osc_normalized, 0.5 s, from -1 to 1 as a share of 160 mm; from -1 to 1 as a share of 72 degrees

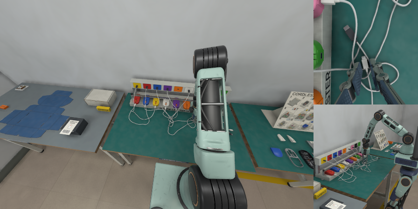R 516 -99 28, 5 -16 -99, -95 -31 0, 20. Base. Camera -5 146 771, 65 9 -76, 14 -99 0

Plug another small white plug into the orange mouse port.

[0.000, 0.000, 0.000, 0.000, 0.000, 0.000, 0.71, 0.000, 0.000, 0.000]
